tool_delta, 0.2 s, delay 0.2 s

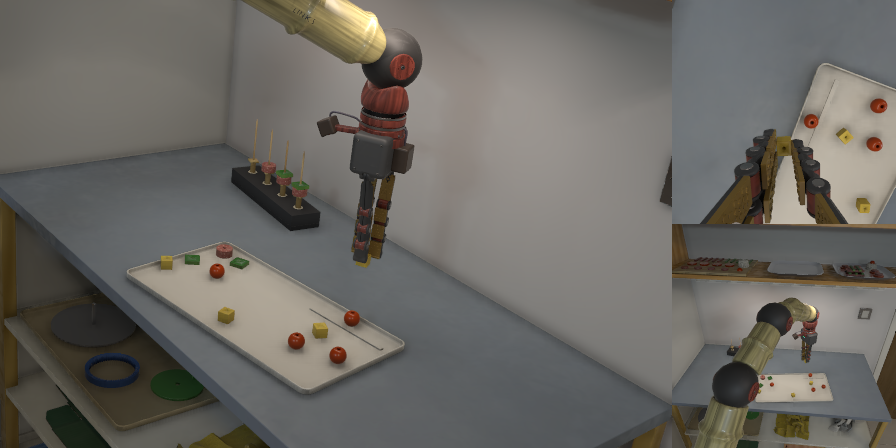R 112 581 1271, 0 100 -1, -37 -1 -93, 15. Base. Camera 691, 5 40 92, 99 -12 0

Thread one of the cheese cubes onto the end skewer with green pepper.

R447435478501500467495 B500500500
